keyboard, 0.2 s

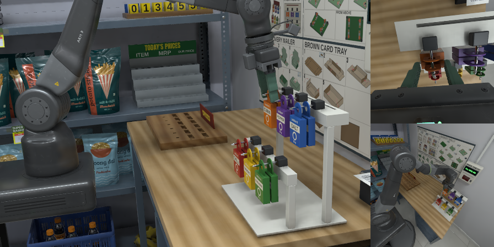R 197 245 1109, 17 98 3, 19 0 -98, 48. Base. Camera 504, -1 27 96, 100 6 0

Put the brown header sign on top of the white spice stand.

> a2 r19
